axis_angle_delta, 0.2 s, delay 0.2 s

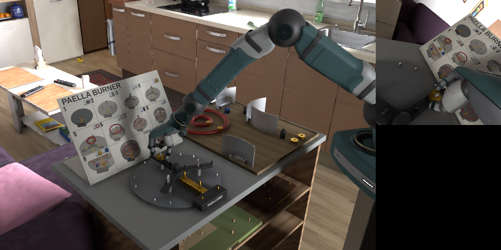R 610 -338 64, 0 0 -100, 84 -54 0, 12, tips 12 28 124, 17 67 125, 7 44 70. Base. Camera 778 742 751, -21 -86 -46, -97 23 1

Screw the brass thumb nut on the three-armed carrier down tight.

position: 0.0 0.0 0.0; gripper: 2.0; thumb: 0.1 -0.6 0.0; index: -0.1 0.5 0.0; middle: 0.0 0.0 -0.1
base: 0.0 0.0 0.0
